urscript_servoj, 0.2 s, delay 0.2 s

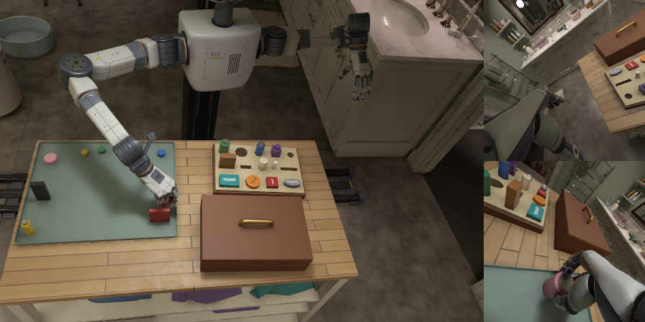R joints 111 68 -121 95 118 -46 -36, 560 -334 66, 0 0 -100, 64 77 0, 40, tips 15 20 124, 23 74 125, 6 75 125, -10 40 62, -21 40 56. L joints 94 88 -50 121 93 -97 33, 400 391 299, 0 0 -100, -100 0 0, 96, tips 15 12 123, 21 -106 124, 4 -106 125, -13 -107 122, -28 -104 102. Torso joints 621. Base. Camera 1244 -475 1153, -55 32 -77, 33 93 15
servoj([1.9437, 1.1783, -2.1183, 1.6498, 2.0679, -0.8020, -0.6370]) # right
rq_move(150) # right
set_thumb([0.015, 0.020, 0.124]) # right
set_index([0.023, 0.074, 0.125]) # right
set_middle([0.006, 0.075, 0.125]) # right
set_ring([-0.010, 0.040, 0.062]) # right
set_little([-0.021, 0.040, 0.056]) # right
servoj([1.6368, 1.5285, -0.8652, 2.1159, 1.6176, -1.6913, 0.5824]) # left
rq_move(0) # left
set_thumb([0.015, 0.012, 0.123]) # left
set_index([0.021, -0.106, 0.124]) # left
set_middle([0.004, -0.106, 0.125]) # left
set_ring([-0.013, -0.107, 0.122]) # left
set_little([-0.028, -0.104, 0.102]) # left
set_torso([0.621])
set_base([0.000, 0.000, 0.0000])

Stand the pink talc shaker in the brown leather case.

servoj([2.0823, 1.1718, -2.1591, 1.7501, 2.0101, -0.8309, -0.4580]) # right
rq_move(190) # right
set_thumb([0.016, 0.034, 0.121]) # right
set_index([0.023, 0.066, 0.124]) # right
set_middle([0.006, 0.066, 0.123]) # right
set_ring([-0.010, 0.040, 0.058]) # right
set_little([-0.021, 0.040, 0.053]) # right
servoj([1.6383, 1.5282, -0.8638, 2.1139, 1.6188, -1.6935, 0.5811]) # left
set_torso([0.620])
set_base([0.000, 0.000, 0.0001])
